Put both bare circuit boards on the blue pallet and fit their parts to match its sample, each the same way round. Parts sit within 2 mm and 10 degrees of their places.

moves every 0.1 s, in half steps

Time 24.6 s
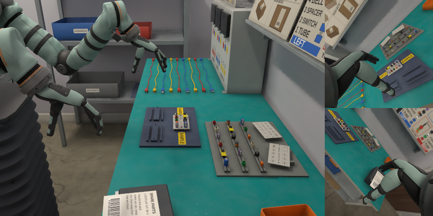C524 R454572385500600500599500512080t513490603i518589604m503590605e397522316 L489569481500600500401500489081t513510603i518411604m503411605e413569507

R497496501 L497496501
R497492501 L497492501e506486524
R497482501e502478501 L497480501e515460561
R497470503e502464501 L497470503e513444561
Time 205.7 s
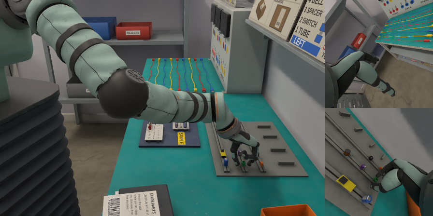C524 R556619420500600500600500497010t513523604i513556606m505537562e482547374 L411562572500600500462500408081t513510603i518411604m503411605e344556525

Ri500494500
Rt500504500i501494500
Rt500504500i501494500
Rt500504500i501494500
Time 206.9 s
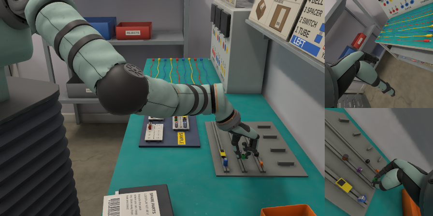C524 R556612421500600500600500497001t513528605i514548606m505537559e482543371 L411562572500600500462500408081t513510603i518411604m503411605e344556525

R445468537
R424480552
R411492565
R405496569e482536514
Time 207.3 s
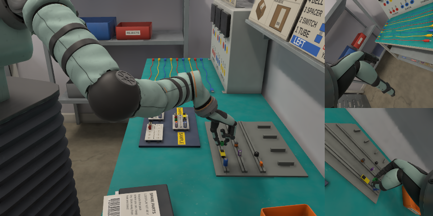C524 R540608432500600500600500497001t512528605i514548606m505537559e478547370 L411562572500600500462500408081t513510603i518411604m503411605e344556525

R403498568e481540521
R403498568e478550530
R403498568e473558537
R403498568e470562546
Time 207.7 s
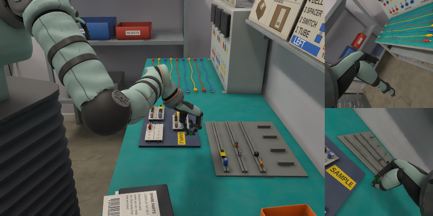C524 R521608445500600500600500497001t512528605i514548606m505537559e473558376 L411562572500600500462500408081t513510603i518411604m503411605e344556525

R403498568e465564553
R406498567t501504499m500500499e458562559
R414498562e456556560
R424502552e460544555
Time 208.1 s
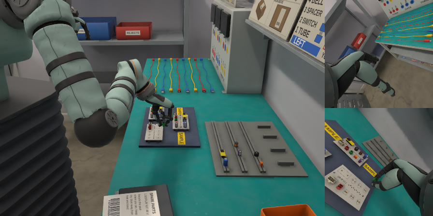C524 R498608462500600500600500497001t513528605i514548606m505537558e463572388 L411562572500600500462500408081t513510603i518411604m503411605e344556525

R437508542e466534545
R460518527e479518528
R477526515e493506512
R490524505e503500503
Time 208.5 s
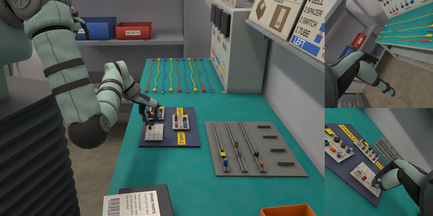C524 R489612469500600500600500497001t513528605i514548606m505537558e458576395 L411562572500600500462500408081t513510603i518411604m503411605e344556524

R496518499e504498500
R499508497e504498500
hold
hold
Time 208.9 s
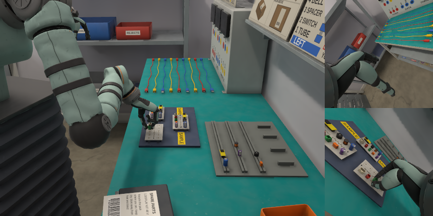C524 R488615469500600500600500497001t513528605i514548606m505537558e459576394 L411562572500600500462500408081t513510603i518411604m503411605e344556524

hold
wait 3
R498500499498506495500
R496502500497510492500
R496502500498506495500
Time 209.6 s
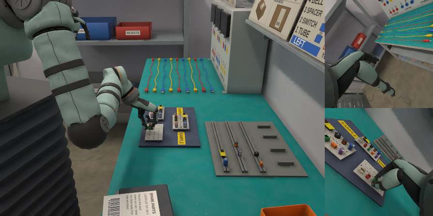C524 R488616469503600499600497493001t513528605i514548606m505537558e457577396 L411562572500600500462500408081t513510603i518411604m503411605e344556524

R497502501
hold
R498500499
R499500497
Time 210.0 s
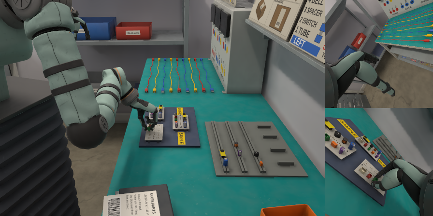C524 R488617469504600498600496493001t513528605i514548606m505537558e457577397 L411562572500600500462500408081t513510603i518411604m503411605e344556524

R499500497
R498500499
hold
hold
